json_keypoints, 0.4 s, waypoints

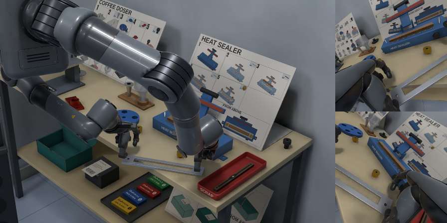R 497 -191 35, -8 6 -100, 63 78 0, 28, tips 17 16 109, 27 78 111, 6 44 75, -13 40 67. L 318 -42 37, 9 -8 -99, -63 -77 0, 33, tips 17 -13 111, 27 -80 112, 6 -43 75, -13 -41 66. Base. Camera -170 -1378 1001, 37 79 -50, 91 -41 2
{"right": {"points": [506.6, -197.6, 154.2, 482.0, -209.5, 34.9, 512.3, -171.9, 34.7], "thumb": [17.5, 16.0, 108.7], "index": [26.7, 77.6, 110.8], "middle": [5.6, 43.9, 74.6], "ring": [-13.1, 40.1, 66.9]}, "left": {"points": [307.0, -32.4, 155.9, 301.3, -62.1, 36.8, 334.7, -21.4, 36.7], "thumb": [17.4, -12.6, 110.6], "index": [27.0, -80.3, 111.7], "middle": [5.6, -43.3, 74.5], "ring": [-13.1, -40.6, 66.4]}, "base": [0.0, 0.0, 0.000]}

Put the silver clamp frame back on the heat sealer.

{"right": {"points": [507.8, -195.2, 122.0, 481.8, -209.3, 2.7, 514.7, -167.5, 2.5], "thumb": [17.5, 12.8, 110.1], "index": [26.7, 80.1, 111.9], "middle": [5.6, 43.9, 74.7], "ring": [-13.3, 39.8, 66.4]}, "left": {"points": [307.6, -34.3, 122.7, 302.1, -64.0, 3.5, 334.9, -22.8, 3.4], "thumb": [17.5, -12.5, 110.6], "index": [26.7, -80.4, 111.7], "middle": [5.6, -43.5, 73.8], "ring": [-13.2, -40.6, 66.5]}}
